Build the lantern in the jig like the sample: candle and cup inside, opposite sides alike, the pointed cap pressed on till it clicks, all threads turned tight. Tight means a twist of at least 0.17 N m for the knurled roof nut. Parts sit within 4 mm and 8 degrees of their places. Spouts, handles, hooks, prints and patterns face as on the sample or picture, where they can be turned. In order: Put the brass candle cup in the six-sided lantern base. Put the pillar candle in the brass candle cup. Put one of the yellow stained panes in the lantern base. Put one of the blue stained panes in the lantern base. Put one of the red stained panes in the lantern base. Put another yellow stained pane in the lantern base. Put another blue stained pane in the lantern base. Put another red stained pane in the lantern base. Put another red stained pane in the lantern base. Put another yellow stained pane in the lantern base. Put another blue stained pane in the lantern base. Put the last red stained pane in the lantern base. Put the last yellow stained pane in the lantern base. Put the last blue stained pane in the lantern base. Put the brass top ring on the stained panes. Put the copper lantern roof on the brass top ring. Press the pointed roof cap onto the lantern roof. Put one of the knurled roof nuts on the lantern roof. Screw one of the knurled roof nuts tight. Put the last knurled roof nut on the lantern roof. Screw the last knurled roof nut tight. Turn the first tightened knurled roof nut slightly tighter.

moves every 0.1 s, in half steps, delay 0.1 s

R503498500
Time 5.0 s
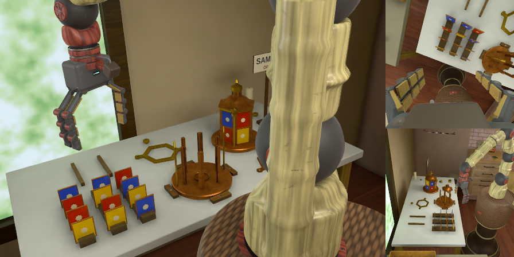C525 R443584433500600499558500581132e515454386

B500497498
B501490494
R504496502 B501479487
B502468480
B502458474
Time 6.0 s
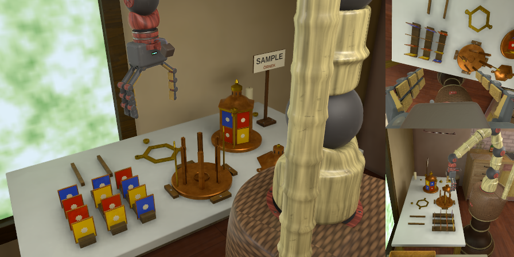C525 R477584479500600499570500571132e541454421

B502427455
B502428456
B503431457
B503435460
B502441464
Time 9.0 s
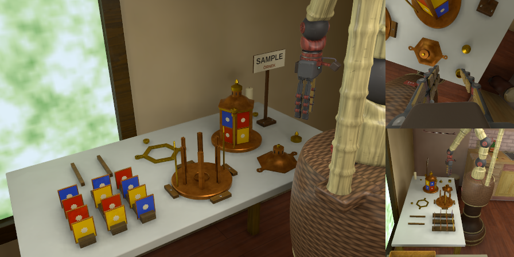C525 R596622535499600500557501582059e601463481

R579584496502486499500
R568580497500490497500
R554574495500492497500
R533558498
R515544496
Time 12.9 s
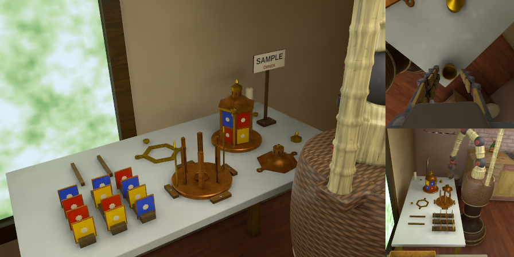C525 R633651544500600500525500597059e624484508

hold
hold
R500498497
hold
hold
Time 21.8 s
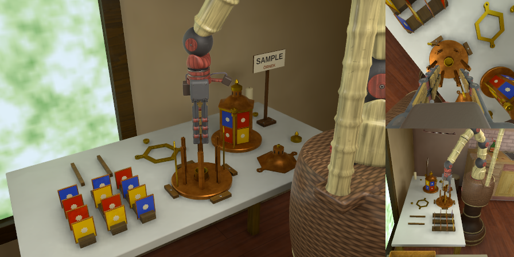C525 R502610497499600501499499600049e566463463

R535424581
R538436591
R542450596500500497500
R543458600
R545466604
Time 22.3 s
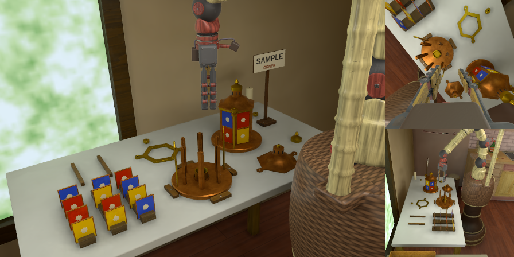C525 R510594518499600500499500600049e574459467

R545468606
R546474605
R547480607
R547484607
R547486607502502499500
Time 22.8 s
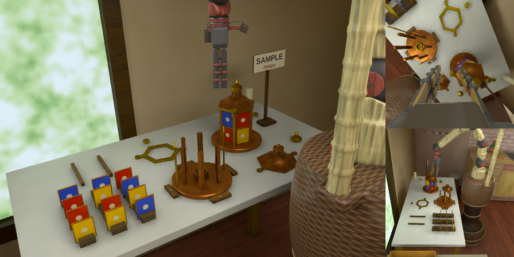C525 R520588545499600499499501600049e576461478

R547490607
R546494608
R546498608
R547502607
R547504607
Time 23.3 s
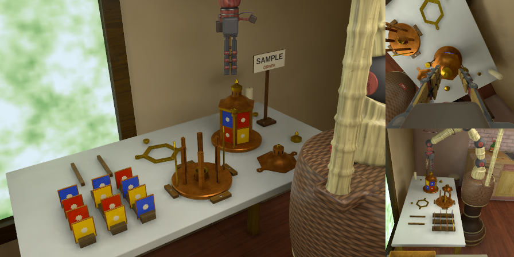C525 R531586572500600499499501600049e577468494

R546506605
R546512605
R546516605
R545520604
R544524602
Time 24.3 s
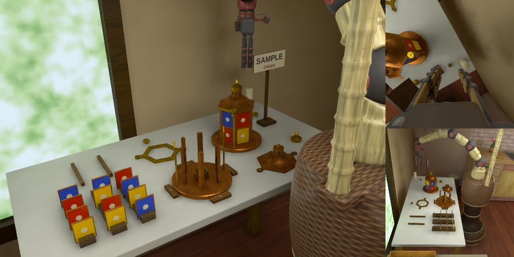C525 R552599625500600499499501600049e580499531

R529576568
R520580550
R513578530
R504562512
R500542500
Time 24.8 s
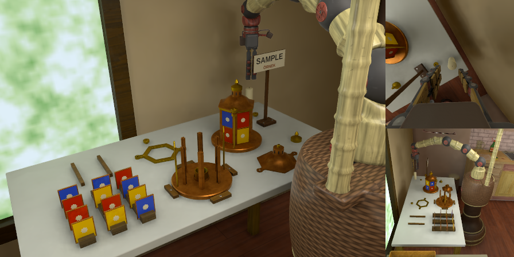C525 R558619640500600499499501600049e582519542

R498522497
R498510494
R499504496
hold
hold
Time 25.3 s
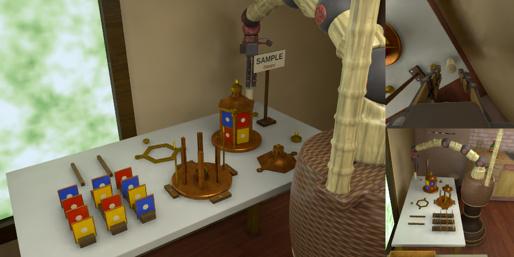C525 R558624640500600500499500600049e581520542

hold
hold
hold
R498494494
R497494492
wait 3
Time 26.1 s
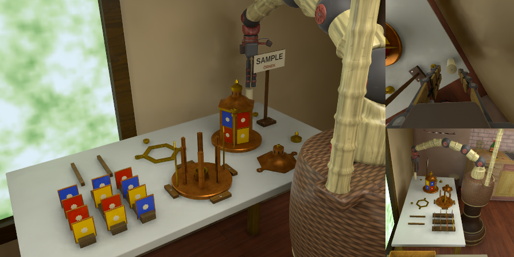C525 R557624640500600500499500600049e581520542

R498510501
R498524504
R497540502
R497542500502500499479
R499536496
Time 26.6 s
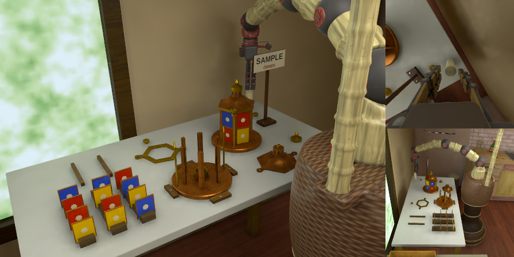C525 R557630641500600500499500600049e580525544

R501524494
hold
R500498497
hold
hold
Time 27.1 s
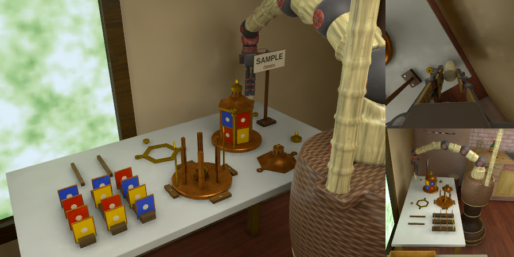C525 R557635641500600500499500600032e580527544

hold
hold
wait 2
R499490496
R499480496
R499456496
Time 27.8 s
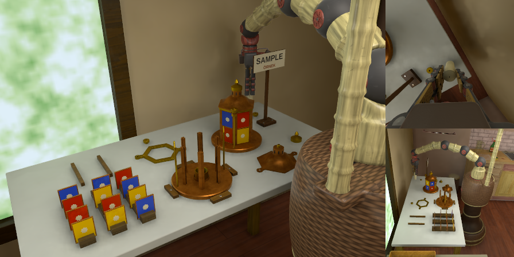C525 R557634641500600501499499600032e580526544

R498434494
R497406490
R494390482
R491382472
R486384461
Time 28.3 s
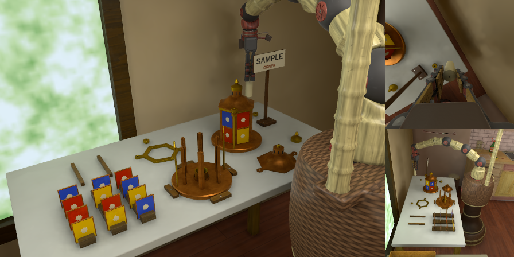C525 R556612638500600501499499600032e581512539

R483390450
R477396442
R474404432
R471410424
R468420417
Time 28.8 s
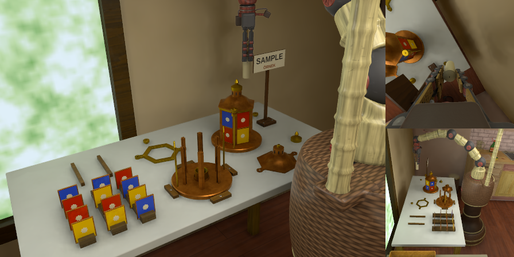C525 R550588623500600501499499600032e580490524

R465428409
R463438403
R460444400
R461454397
R459460396
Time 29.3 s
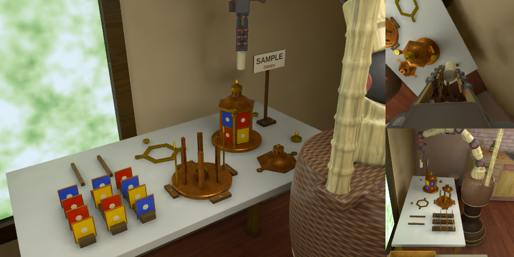C525 R540572597500600502499498600032e579473505

R458466394
R457472392
R457480390
R457484390
R459490388
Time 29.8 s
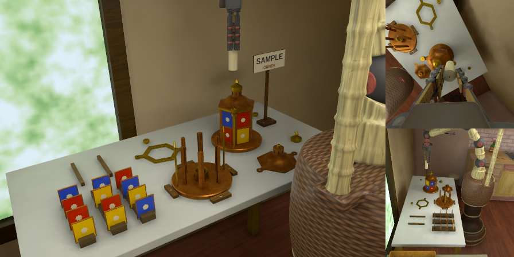C525 R531567572500600501499499600032e580462485

R459494391
R459500391
R459504391
R459508391e499482458
R460512393
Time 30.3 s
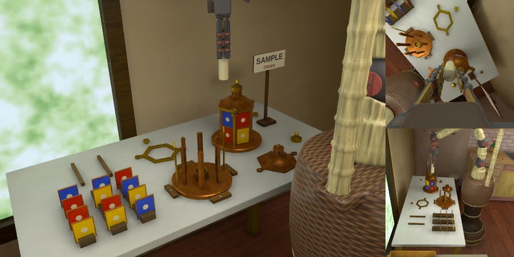C525 R520568545501600501499499600032e581456469

R460516393
R460524393497500502500
R459528396
R462532396
R463540400
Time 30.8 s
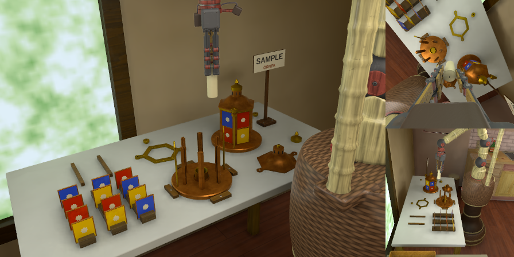C525 R509575518500600501499499600032e581454460

R464546402
R466558408
R469570418
R477586440
R487598462
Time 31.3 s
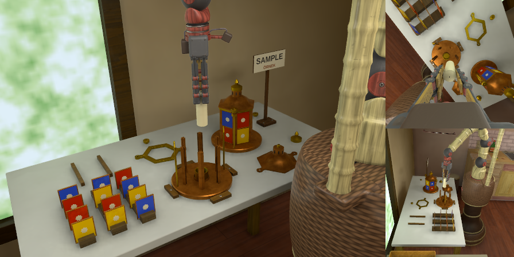C525 R501591496501600501499499600032e574457457

R497606482
R501608494
R503596500
R503578500
R503552500
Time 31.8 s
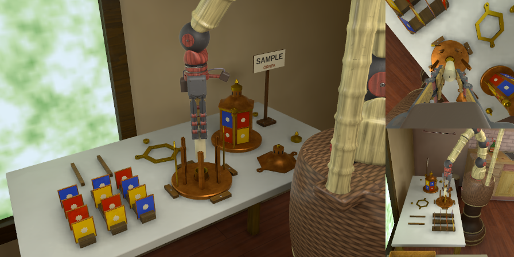C525 R500616494501600500500500600032e560466464

R504534499
R503512500
hold
R503496500
hold
hold
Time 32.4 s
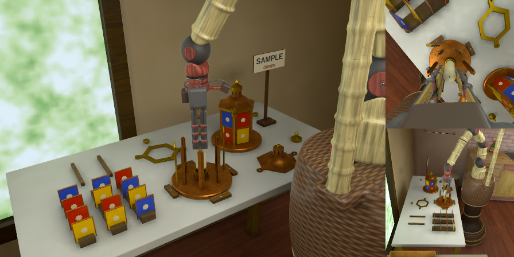C525 R500621494500600500500500600032e557469465

hold
R503496500
R504498502
R505498504
hold
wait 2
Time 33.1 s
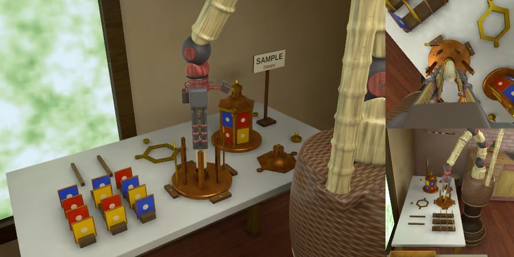C525 R500622495500600500500500600032e557469466

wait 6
R502502499497500500500
R499510498496500498500
R499514498
R500516500
R504520499
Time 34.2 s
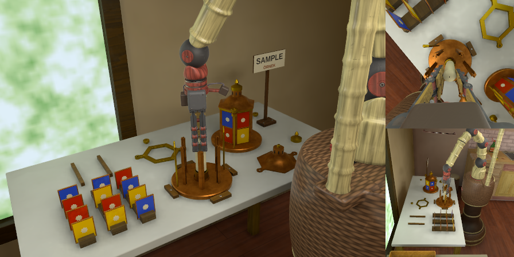C525 R500625495501600498500502600032e554471467

R504526499498500501511
R503524498
R502516499
hold
hold
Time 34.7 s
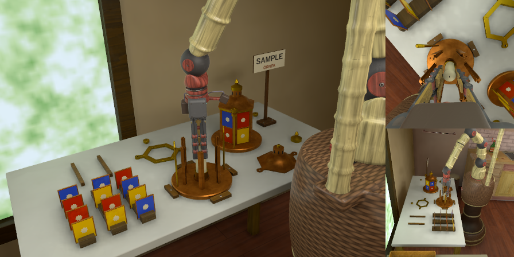C525 R500630495501600498500502600040e551474469

hold
R503498500
hold
hold
hold
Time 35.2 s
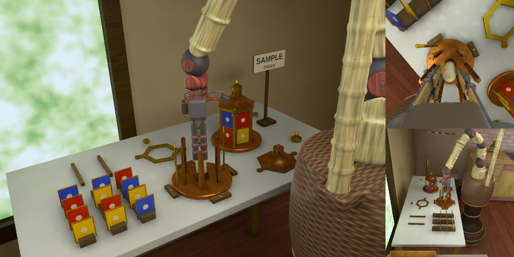C525 R500630495501600498500502600043e551474469

R503482498
R503462498
R502432499
R500412497500500500483
R484408489500498500500
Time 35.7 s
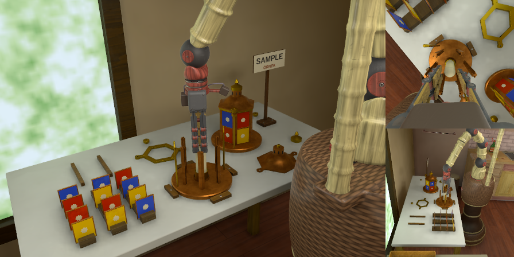C525 R500619494501600498500502600043e558468466

R465420476500494500500
R437440460502488499500
R418462447500482500500
R407486439500476500500
R406500438501470502500
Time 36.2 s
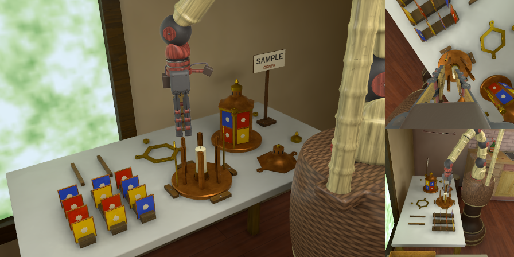C525 R483606484501600499487501599026e555466459

R409518438501466502500
R413530440500466503500
R418546444500466503500
R423558450500468503500
R435576456500474503500
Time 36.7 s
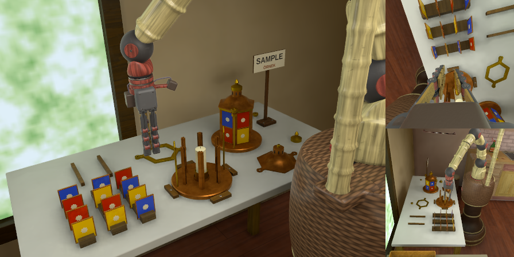C525 R461616469502600500460500591026e538476454

R448588467500480503500
R469592478501486504500
R484586489501490504500
R496568495
R502550499
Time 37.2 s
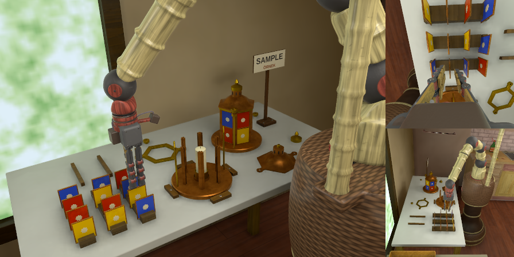C525 R453637464501600501449500586026e524491453

R503528500
R503512500
R503500500
hold
hold
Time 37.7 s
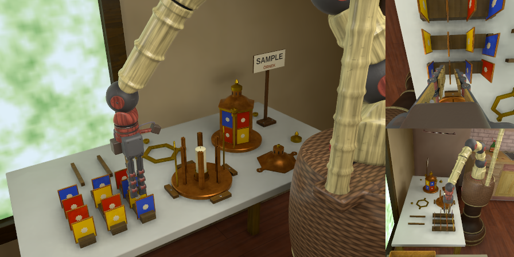C525 R453642464500600501449499586026e522493454

hold
R506500501
R510502503498502501474
hold
hold
hold
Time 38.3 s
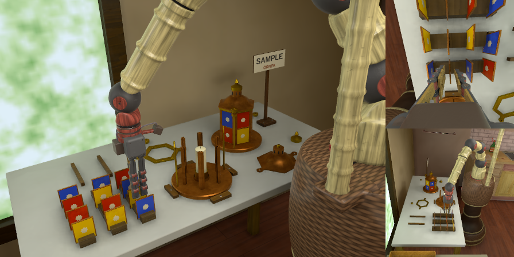C525 R454642465500600500450500587021e522493454

hold
hold
hold
hold
hold
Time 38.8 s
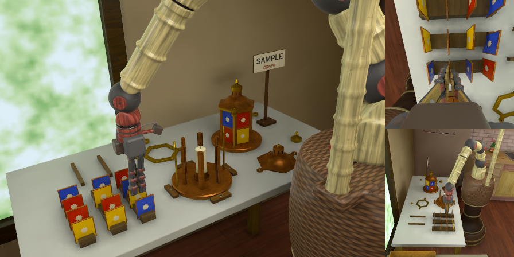C525 R454642465500600500450500587003e522493454

hold
hold
R503490500
R503480500
R503460500
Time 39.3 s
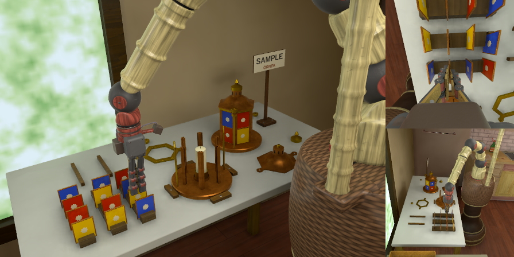C525 R454641465500600500450500587002e523492454

R504440499
R508428501500502500500
R512424503502506499500
R522426509500516497500
R531430512499526498500
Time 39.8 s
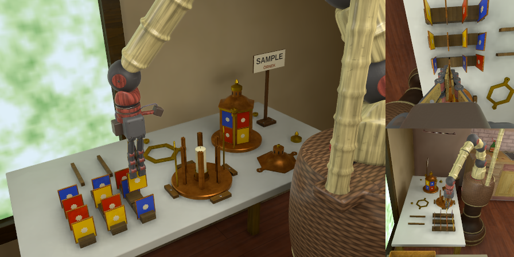C525 R456625465500600501454499589002e531482453

R539434516500534500500
R543436518500538500500
R546438518500540500500
R547442520499542498500
R551446522499542498500
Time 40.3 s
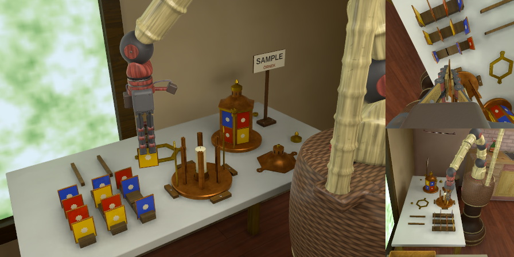C525 R466610470499600500486500599002e545471454

R551448522500542500500
R555450524500542500500
R558452524502542499500
R561458524500540497500
R562464526499540498500
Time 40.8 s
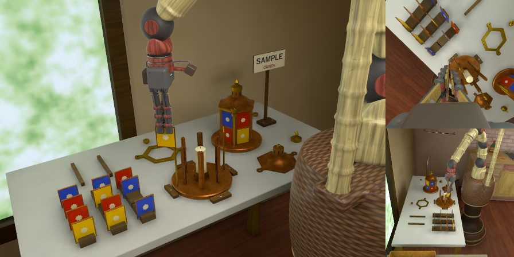C525 R480598476499600500523500597002e559463454

R565476526500538500500
R565490526500536500500
R553518520502528499500
R535540514502520499500
R518544507
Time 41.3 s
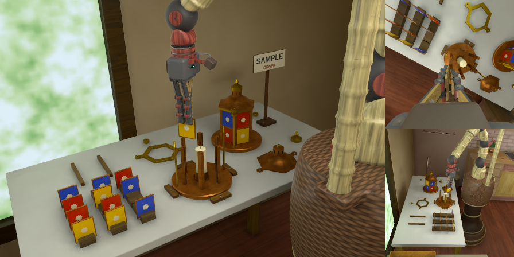C525 R493600482500600500548500587002e567460455

R507530502500504500500
R503512500
R504502499
hold
hold
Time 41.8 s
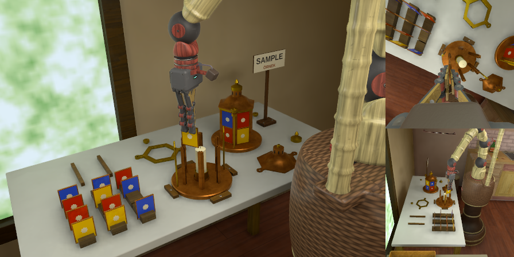C525 R494604483500600500550500587002e565462456

hold
hold
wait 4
R503504498
R505510496
R505516496
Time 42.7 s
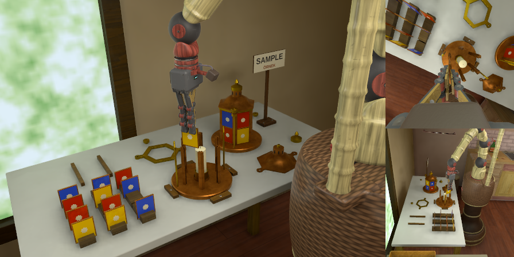C525 R494605483500600500550500587002e564462456

R503514498
hold
hold
R504496499
hold
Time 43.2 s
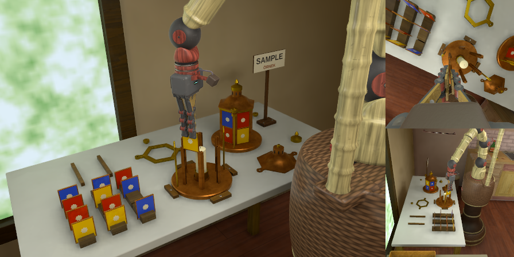C525 R494608482500600500550500587002e563463457

hold
hold
R503512498
R503532498
R502558499
R503578500
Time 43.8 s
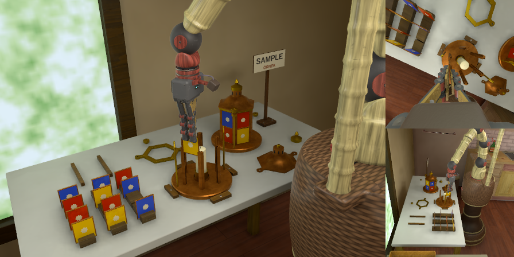C525 R494614482500600501550500587003e559466458

R502590499
R503592498
R503580498
R503566498500500503510
R503544498500498500508
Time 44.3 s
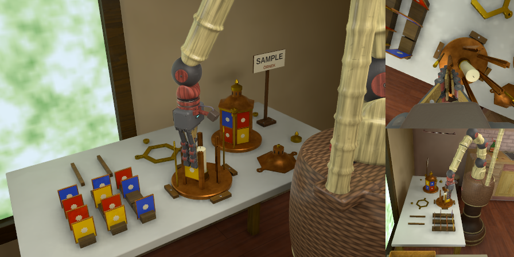C525 R494636482500600500550500587003e546477463

R502526499
R503510498501500502500
R502500499
hold
hold
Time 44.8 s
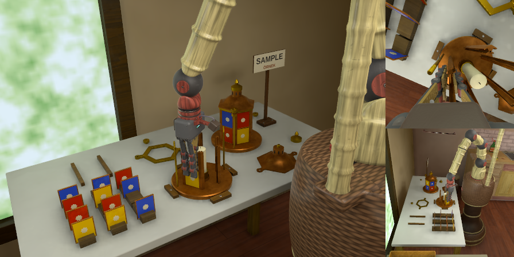C525 R494640482500600501550500587014e543479464

hold
hold
R503480500
R504460499
R502426499
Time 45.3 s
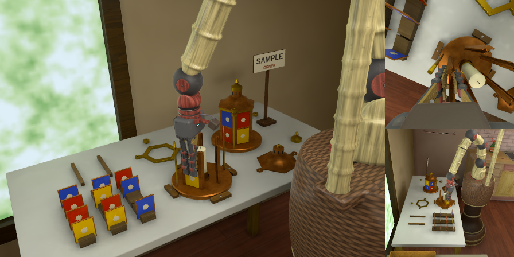C525 R494635482500600501550500587014e546477463

R503404498
R502394499
R500402497499496498507
R493416490499488498500
R478430481499476498500
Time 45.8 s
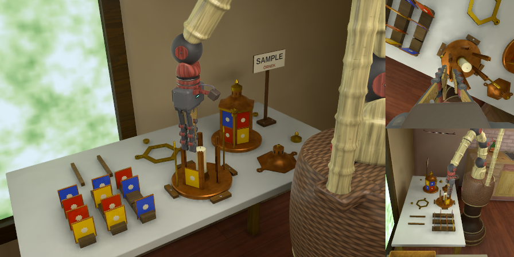C525 R493613481499600500547500589014e559465458

R465452466499466498500
R452474456500462500500
R447498450500460500500
R447510450500458500500
R450522450500458500500
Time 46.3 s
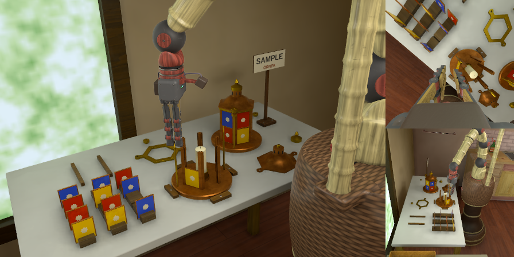C525 R481609471500600500515500599021e555466453

R452528453500458500500
R455534456500458500500
R456538458498458501500
R459544458498460501500
R461548462500460503500
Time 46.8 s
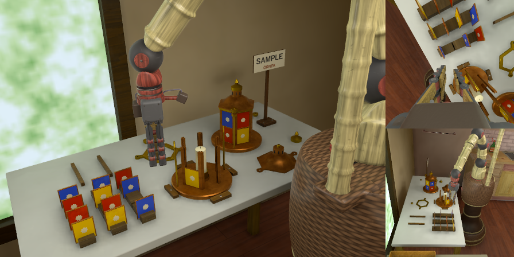C525 R469618460501600500479500598021e542474450

R464552465500458503500
R469556468500460503500
R476562475498468501500
R484564482498478501500
R493558490500488500500
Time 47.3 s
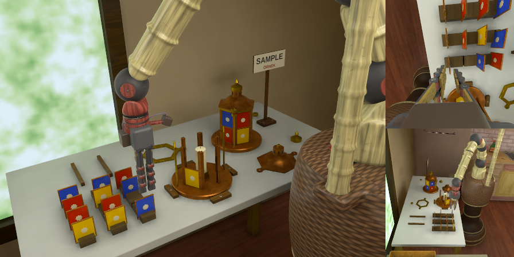C525 R461634452501600500450500587021e530485447

R500546497501496502500
R503528500
R504512499
hold
hold
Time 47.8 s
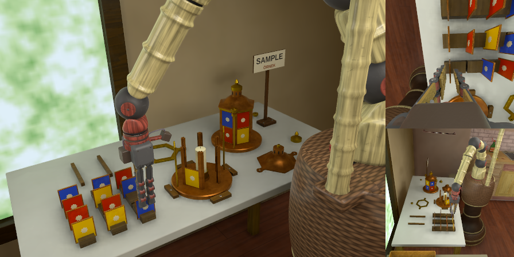C525 R461642452500600500449500586021e526490447

hold
R501500502500502500479
R501502502
R503500500498502501500
hold
R504496499
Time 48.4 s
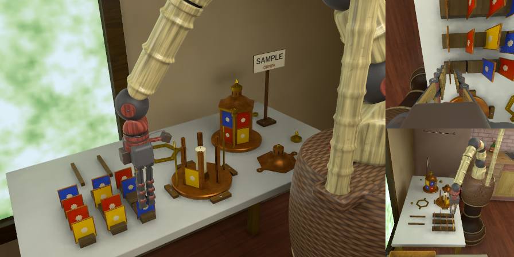C525 R461642452500600500450500587016e526490448

hold
hold
hold
hold
hold
